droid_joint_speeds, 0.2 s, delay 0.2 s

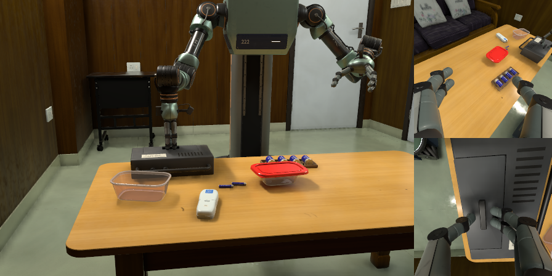R joints 28 21 70 19 -100 -12, 551 -402 85, 0 0 -100, 100 9 0, 26, tips 0 -22 145, 12 21 147, -12 21 146. L joints 2 42 121 64 -60 71, 541 237 283, 63 -53 -56, -64 -77 0, 106, tips 0 62 145, 12 -61 147, -12 -61 147. Torso joints 442. Base. Camera 1810 -360 420, -97 7 -24, 7 100 0

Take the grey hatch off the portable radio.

[0.00, 0.00, 0.00, 0.00, 0.00, 0.00, 0.87, 0.000, 0.026, 0.001, 0.000, -0.027, 0.001, 0.000, -0.027, 0.002, 0.00, 0.00, 0.00, 0.00, 0.00, 0.00, 0.16, 0.000, 0.000, 0.000, 0.000, 0.000, 0.000, 0.000, 0.000, 0.000, 0.000, 0.000, 0.000, 0.00]
